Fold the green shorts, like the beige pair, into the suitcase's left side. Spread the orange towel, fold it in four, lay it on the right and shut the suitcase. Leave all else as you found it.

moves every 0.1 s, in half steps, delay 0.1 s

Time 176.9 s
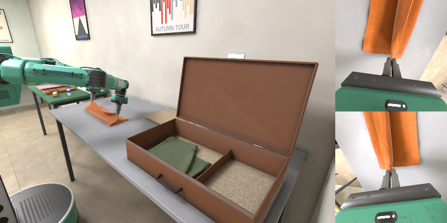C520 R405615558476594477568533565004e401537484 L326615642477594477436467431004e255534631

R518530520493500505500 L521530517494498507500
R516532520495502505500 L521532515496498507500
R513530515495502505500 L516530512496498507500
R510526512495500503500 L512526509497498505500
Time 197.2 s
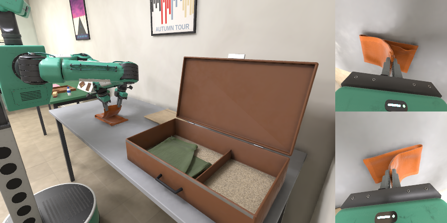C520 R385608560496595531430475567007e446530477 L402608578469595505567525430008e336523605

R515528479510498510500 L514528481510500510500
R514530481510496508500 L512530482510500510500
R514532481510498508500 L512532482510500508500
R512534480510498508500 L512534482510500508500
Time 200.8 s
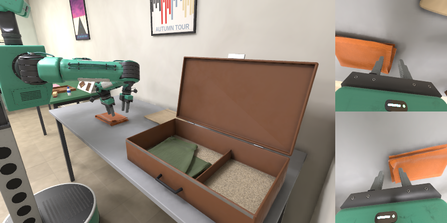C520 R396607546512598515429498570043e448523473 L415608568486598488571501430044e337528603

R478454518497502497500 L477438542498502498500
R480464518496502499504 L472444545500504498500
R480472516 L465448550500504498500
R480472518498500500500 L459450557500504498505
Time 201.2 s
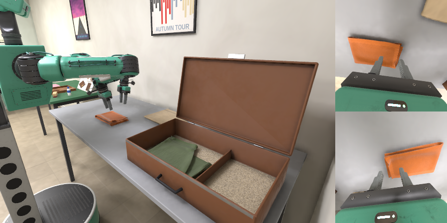C520 R393599549513598512430501571047e446519478 L410597577488598487570500428047e332522609

R477472520496500499500 L452452561502504498500
R475474521496500499504 L447454566502504498503
R477478520 L447454568500504498500
R477480520498500500500 L445458568500504500503
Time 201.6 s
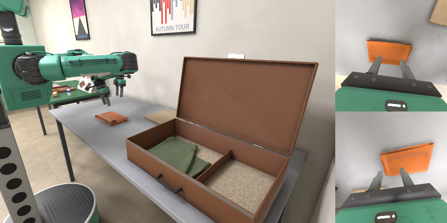C520 R388594554514599510430503571051e444516485 L400587590489599489567499426055e320515619

R477482522496500501500 L443460568502504498500
R475484521496500501504 L441464567502504498500e436476531
R477490522 L442468563500504498500e437478527
R477494522498500500500 L444472560500504498504
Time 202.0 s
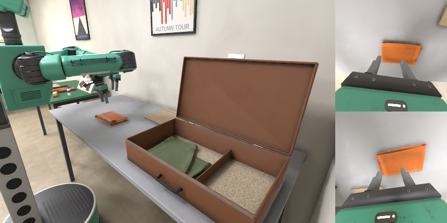C520 R383590559513599507430504571055e440515493 L386578607490599490565498424058e301509629

R477496522496500499500 L446476554502504498500
R477498522494500501500 L446478552502506498500
R479498524494500501500 L444480550503506497500
R478498526493500503503 L443480547505506497500
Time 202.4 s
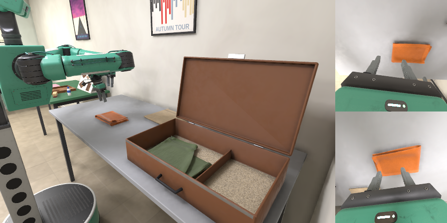C520 R379590564513599504430507571055e437515499 L376574617492599491562498422062e291507632

R480498526 L441480545505506497500
R482500529496500501500 L440480542505508497504
R483500531494500501500 L438480540503508497500
R483498533494502501500 L437482538503506497504
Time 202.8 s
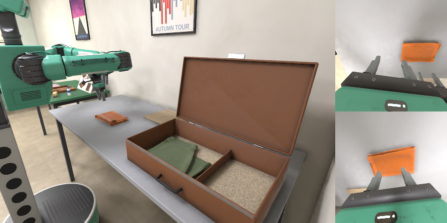C520 R374590571512599498430510570058e431516508 L362570628495600495557499418066e272506636

R483498533496502501500 L437486538503506497500e432498504
R483498533496500501503 L435488535505506497500e436496501
R485498534493500503500 L436488533505506497500e435498498
R486498536493500503500 L434488531503506497503
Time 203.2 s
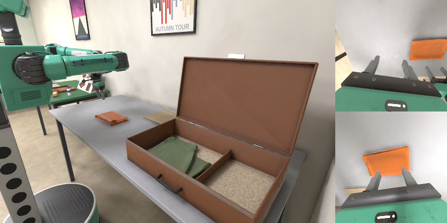C520 R371590578511599495430512571061e427517513 L350568636497600498554500416067e261505636

R484498537496500501500 L433492529503508497500
R484498536496500501500 L435494527505506497500
R490498520 L460496516503504497500
hold
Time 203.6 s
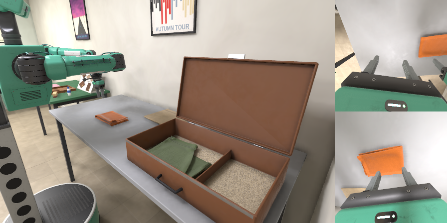C520 R368590587510599490430514570061e420518521 L335567642501600500550500413070e243507635

hold
hold
hold
hold
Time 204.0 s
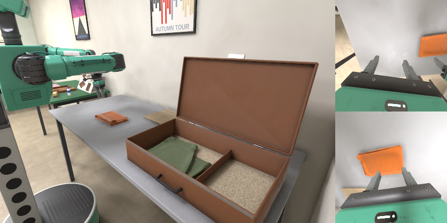C520 R368590586509599490430514570061e420518521 L336567642500600500550500413070e243507635

R499508504
R500520508500500498500
R500532510
R499540514498500500500
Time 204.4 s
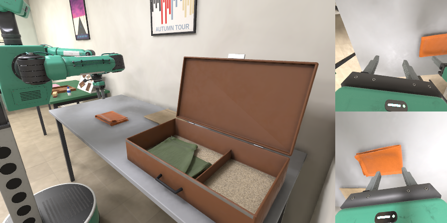C520 R368594589510599490430514570061e418521523 L336567642501600500550500413070e243507635

R499548516
R499554516498500498500
R499558512
R500556510500500498500
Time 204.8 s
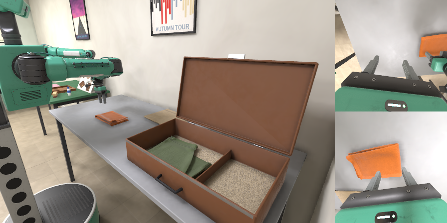C520 R368604592511599488430516570061e415526525 L336567642501600500550500413070e243507635

R503556507
R501556504500500498500
R502558500
R500556498
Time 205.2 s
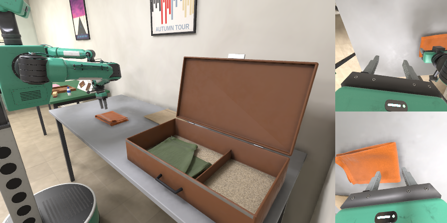C520 R368617594512598488431517570061e411533527 L336567642501600500550500413070e243507635

R501550496500498500500
R503542495
R503530495
R503522495
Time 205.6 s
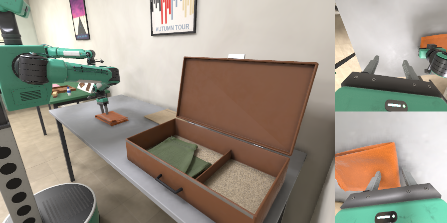C520 R369628594513598488430518569061e409540528 L336567642501600500550500413070e243507635

hold
hold
R501504496
hold
R501504494500500500495
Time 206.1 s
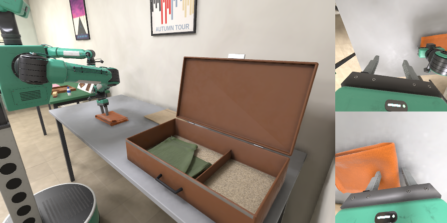C520 R369629594512598488430517569061e408541527 L336567642501600500550500413070e243507635

R503504495
R503504495498500498494
R506504493
R504504493498500498493
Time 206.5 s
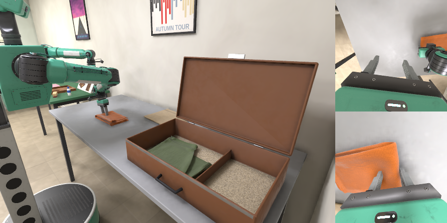C520 R369629593513598487430519569051e408541528 L336567642501600500550500413070e243507635

R506504491
R504504493500500500494
R506502491
R504502493500500500493
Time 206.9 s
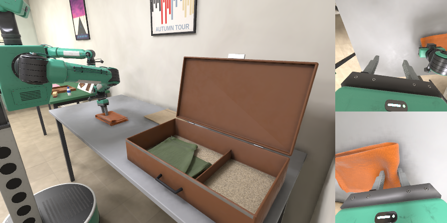C520 R370629592514598486430520569038e409541527 L335567642501600500550500413070e243507635

R504504493
R503504495500500500494
R504502493498502500500 L498498498
R504502493498502500493
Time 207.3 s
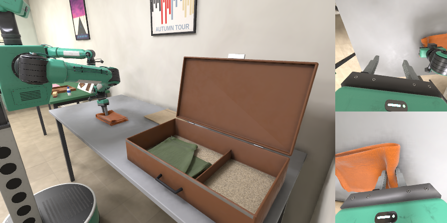C520 R371629592515598486431521569027e409540527 L336567642501600500550500413070e243507635

R504502493500500500500
R504504493500500500492
R504504493
R503504495500500500492
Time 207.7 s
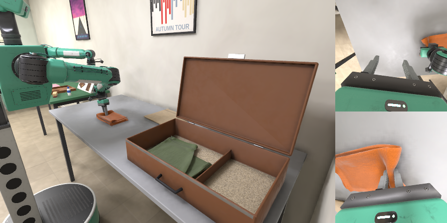C520 R372629591516598485431522569017e409540527 L335567642501600500550500413070e243507635

R504502493500500500492
R504502493498500500493
R503504495498500500493
R501504494500500500493
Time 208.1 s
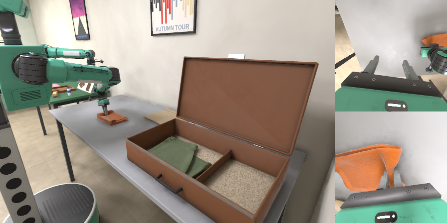C520 R372629591516597484431523569014e409540527 L335567642501600500550500413070e243507635

hold
hold
hold
R503490495
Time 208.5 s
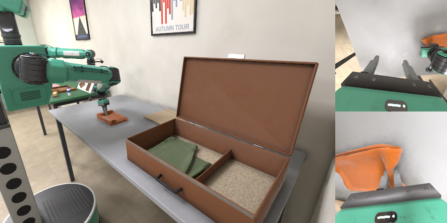C520 R372629590516597484431523569013e410540527 L335567642501600500550500413070e243507635

R506476491502500500500
R509460488503500503500
R512446484503500503500
R514434481503500505500
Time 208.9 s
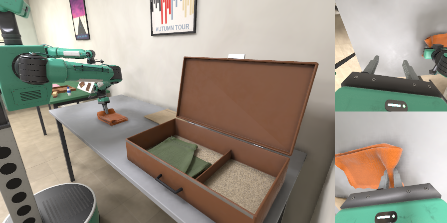C520 R374621588515598486431521569013e414535524 L336567642501600500550500413070e243507635

R519430479505500505500
R523432476507500508500
R527434471507500508500e543456462
R527434469507500508500e541456460
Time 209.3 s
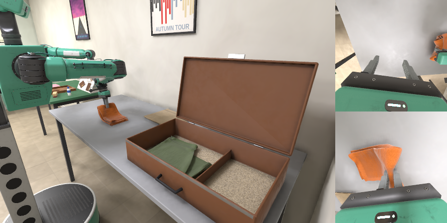C520 R379607584511599490430514570013e424526516 L335567642501600500550500413070e243507635

R527434469507500508500e540464455
R529436467507502508500e541472450
R529434467507504506500
R529434467505504505500
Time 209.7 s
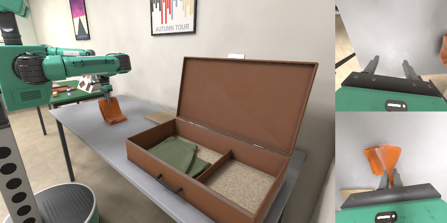C520 R385593577506600495430507571013e433518506 L335567642501600500550500413070e243507635

R529432469503506505500
R529432469503508505500
R529432467505508505500
R529438467505508505500
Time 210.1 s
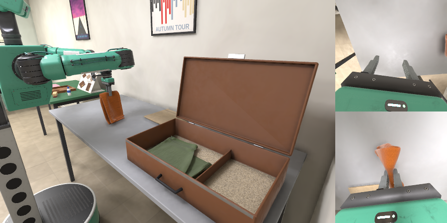C520 R391579571502600498433503574013e439511495 L335567642501600500550500413070e243507635

R529442467503508503500
R529448469502516502500
R529452469500524500500
R529454467500528500500
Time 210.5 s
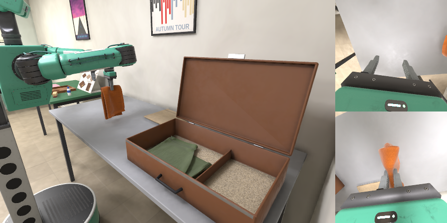C520 R397569565501600500440501580013e442507487 L335567642501600500550500413070e243507635

R529454467502530500500
R529458467500530500500
R531460470500528500500
R529462469500528500500e506476464
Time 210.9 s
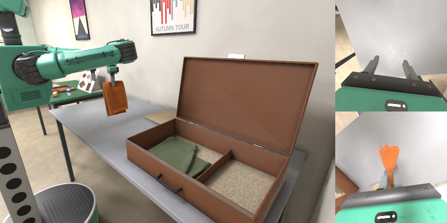C520 R404559558501600500460500592013e445502476 L335567642501600500550500413070e243507635

R529462469500530500500
R529464467500530500500
R529468467500530500500
R529470467500528500500
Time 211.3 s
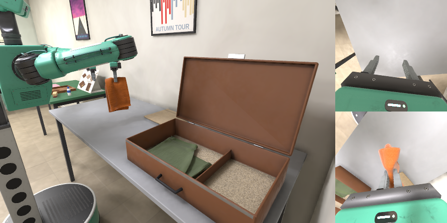C520 R410551552501600500481500598013e447497467 L335567642501600500550500413070e243507635

R531470468500528500500
R531472468500530500500
R531476468500530500500
R531478468500530500500
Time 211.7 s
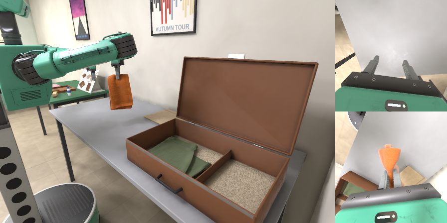C520 R417546546500600500502500600013e447496458 L335567642501600500550500413070e243507635

R532478466500530498500
R532478466500528498500
R532480466500528500500
R532480466500530500500e497490465
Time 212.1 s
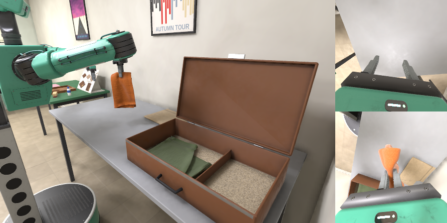C520 R424542539500600500523500597013e448495450 L335567642501600500550500413070e243507635

R532480466500530500500
R532482466500530500500
R532484464500528500500
R532486464500528500500
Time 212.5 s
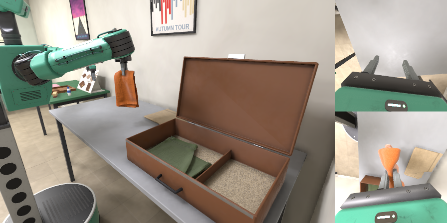C520 R431538532500600500543500590012e447494441 L335567642501600500550500413070e243507635

R532486464500530498500
R534486464500530498500
R532488466500528500500
R529490469500526500500
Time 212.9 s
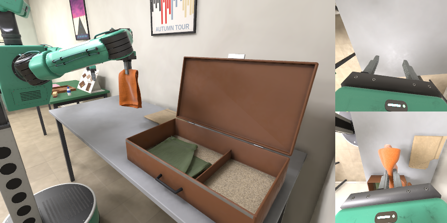C520 R439536525501600500561499579012e447495433 L336567642501600500550500413070e243507635

R524494474498522500500
R517496479498516500500
R512496484500512500500
hold
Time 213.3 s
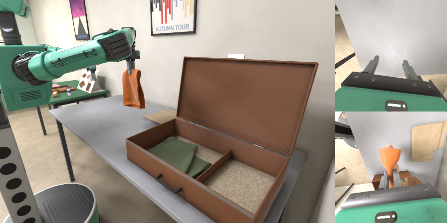C520 R443535520500600500570500571012e446496429 L336567642500600500550500413070e243507635

hold
hold
hold
hold
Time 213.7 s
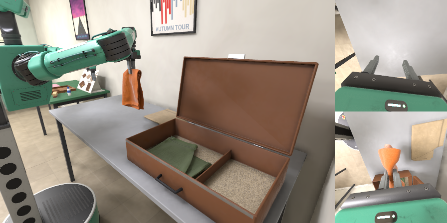C520 R443535520500600500570500571012e446496429 L336567642500600500550500413070e243507635

R498498498
hold
hold
hold
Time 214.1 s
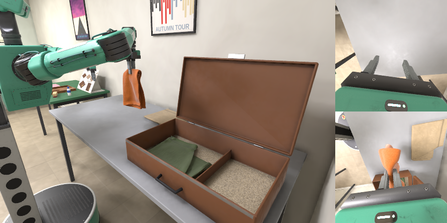C520 R443535520500600500570500571012e446496429 L336567642500600500550500413070e243507635

hold
hold
hold
B500498500
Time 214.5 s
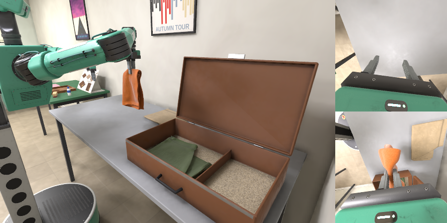C520 R443535520500600500570500571012e446496429 L336567642500600500550500413070e243507635

B498492500
B496483500
B495475500
R504498489502502500500 B494467501
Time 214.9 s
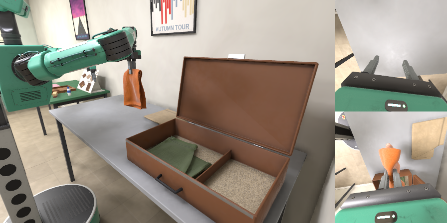C520 R446535515501600499570500571012e450496423 L338567637501600500550499413070e246507629

B492460501
B490453501
B490447501
B489442501
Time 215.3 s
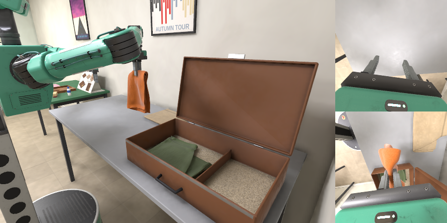C520 R456535501501600500570500571012e457496412 L348567623501600500550500413070e254507617

B487437501
B486434501
B487432501
B487430502
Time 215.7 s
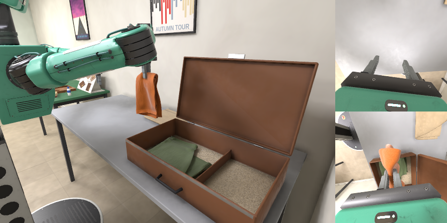C520 R473535475501600500570500571012e477496384 L365567597501600500550500414070e272507588

B486430502
B486431501
B486432501
B487435501
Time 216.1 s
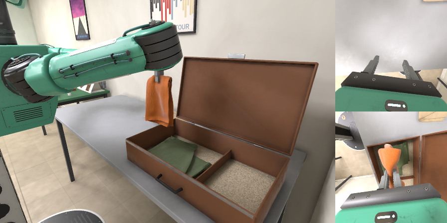C520 R488535453500600500570500571012e490496365 L380567575500600500551500414070e285507569

B488439501
B489444501
B490448501
B491455501
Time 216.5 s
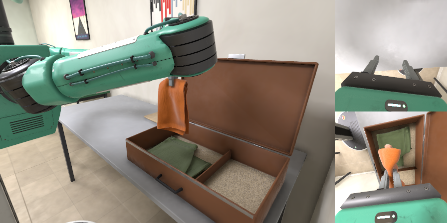C520 R505535430500600500570500572012e509496339 L395567551500600500551500414070e302507542

R496498501 B492462501
B494469501
B496477500
B497486500
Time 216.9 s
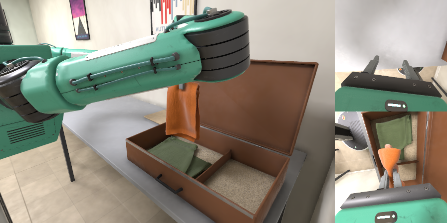C520 R512535419500600500569499572012e515496330 L402566540500600500551500414070e309507532

hold
hold
hold
hold
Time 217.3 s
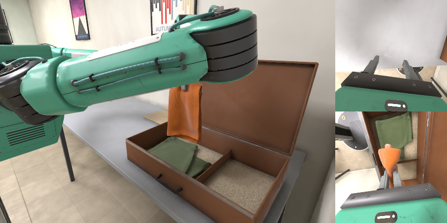C520 R513535418500600500569500572012e517496327 L403567538500600500551500414070e311507529

L501496496
hold
hold
hold
